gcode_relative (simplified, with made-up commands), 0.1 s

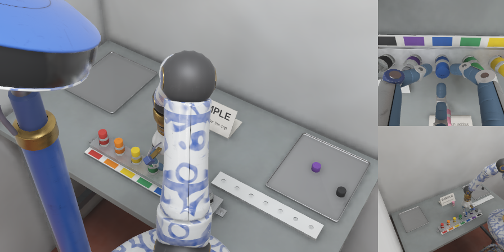R 356 242 81, 0 0 -100, 50 86 0, 34, tips 0 -25 146, 21 13 146, -21 13 146. Base. Camera -327 -278 1134, 57 39 -72, 55 -83 0

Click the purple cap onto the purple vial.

G91 G1 X11.0 Y-12.7 Z11.2 A0.0 B0.0 C0.0 S34.8
